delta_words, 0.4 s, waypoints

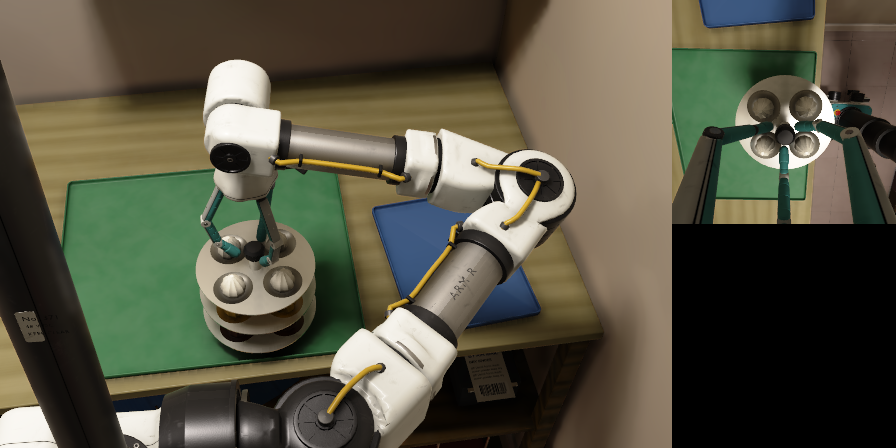R -117 981 781, 0 100 0, -37 0 -93, 38, tips 0 -25 200, 22 12 199, -22 13 200. Base. Camera 1164, 0 76 65, 100 -1 0

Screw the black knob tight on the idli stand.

R left 1 away 1 ccw 39 close 10t500505500i496498500m505497500 B500500500
